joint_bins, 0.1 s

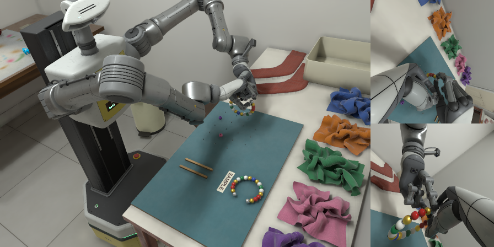R joints 117 33 -125 111 -11 -49 129, 649 134 121, 62 26 -74, 46 64 61, 6, tips 17 35 122, 19 67 124, 7 47 71, -10 45 62. L joints 92 82 -94 125 117 -17 115, 604 138 138, 1 -100 -7, -58 -6 81, 1, tips 17 -38 134, 17 -63 135, 7 -49 68, -11 -47 60. Torso joints 512. Camera 888 -717 786, -41 64 -65, 89 45 -11

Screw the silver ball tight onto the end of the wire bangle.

125 134 135 116 100 162 120 26 128 128 128 129 127 128 128 128 128 128 128 128 128 128 128 128 128 128 128 0 128 128 128 128 128 128 128 128 128 128 128 128 128
